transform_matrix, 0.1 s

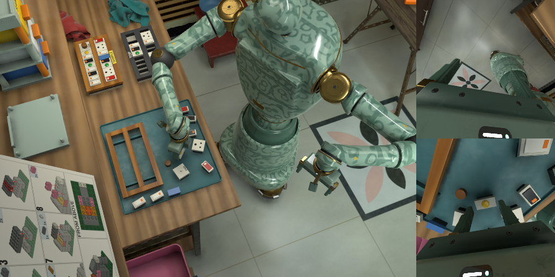R 520 -97 819, 1 -1 -100, -92 -38 -1, 57. L 329 379 987, 0 0 -100, 0 -100 0, 110. Base. Camera 929 444 2214, -34 -32 -89, -70 72 1
right matrix: 0.384 -0.923 0.012 0.520 -0.923 -0.384 -0.015 -0.097 0.018 -0.005 -1.000 0.819; gripper: 0.057
left matrix: 1.000 0.001 -0.003 0.329 0.001 -1.000 0.000 0.379 -0.003 0.000 -1.000 0.987; gripper: 0.110
base: 0.000 0.000 0.000

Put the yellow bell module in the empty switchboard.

right matrix: 0.378 -0.926 0.011 0.521 -0.926 -0.378 -0.015 -0.098 0.018 -0.005 -1.000 0.805
left matrix: 1.000 0.000 -0.003 0.329 0.000 -1.000 0.000 0.379 -0.003 0.000 -1.000 0.987
